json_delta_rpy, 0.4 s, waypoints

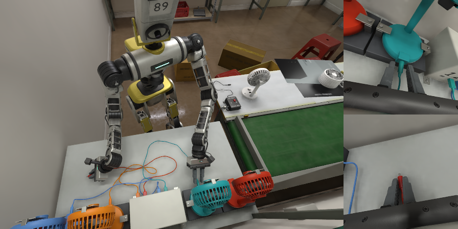R 249 -528 17, -25 -69 -68, -94 33 0, 10. L 577 -79 53, 68 -43 -59, -36 -90 25, 27. Base. Camera 623 -293 885, -45 32 -83, 55 84 2

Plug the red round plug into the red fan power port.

{"right": {"position": {"x": 33.7, "y": 70.5, "z": 46.5}, "rotation": {"roll": 1.7, "pitch": -6.5, "yaw": 16.7}, "grip": 0.00}, "left": {"position": {"x": -53.3, "y": 52.6, "z": 47.5}, "rotation": {"roll": 3.6, "pitch": 0.2, "yaw": 12.7}}, "base": {"forward": 0.0, "left": -0.1, "turn_left": 0.0}}
